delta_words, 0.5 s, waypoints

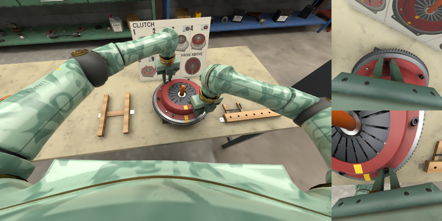R 153 445 241, 1 100 0, 95 -1 30, 15. L 7 445 438, 0 100 0, 95 0 31, 20. Base. Camera 528, 0 87 49, 100 0 0

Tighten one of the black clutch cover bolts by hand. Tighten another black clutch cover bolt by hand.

R right 3 down 1 away 3 ccw 44 close 5 L left 3 near 3 ccw 44 close 10 B500500500
